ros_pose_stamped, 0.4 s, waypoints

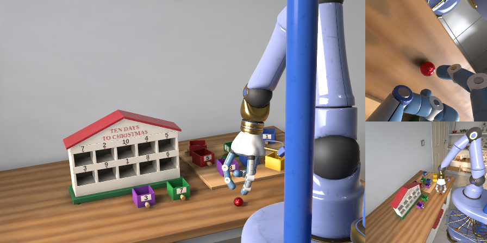R 344 80 52, -8 22 -97, -32 92 24, 36, tips 0 29 102, 21 12 147, -21 12 147. Base. Camera -856 625 683, 90 -29 -32, -32 -95 -5
pose: {position: {x: 0.3441, y: 0.0803, z: 0.0523}, orientation: {x: 0.168, y: -0.978, z: -0.118, w: 0.021}}
gripper: {position: 0.0359}
thumb: {thumb_x: 0.0000, thumb_y: 0.0286, thumb_z: 0.1023}
index: {index_x: 0.0215, index_y: 0.0120, index_z: 0.1471}
middle: {middle_x: -0.0214, middle_y: 0.0122, middle_z: 0.1468}
base: {forward: 0.0000, left: 0.0000, turn_left: 0.000}

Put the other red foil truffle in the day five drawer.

pose: {position: {x: 0.3450, y: 0.0805, z: 0.0238}, orientation: {x: 0.168, y: -0.979, z: -0.113, w: 0.024}}
gripper: {position: 0.0364}
thumb: {thumb_x: 0.0000, thumb_y: 0.0285, thumb_z: 0.1018}
index: {index_x: 0.0213, index_y: 0.0123, index_z: 0.1471}
middle: {middle_x: -0.0218, middle_y: 0.0129, middle_z: 0.1475}
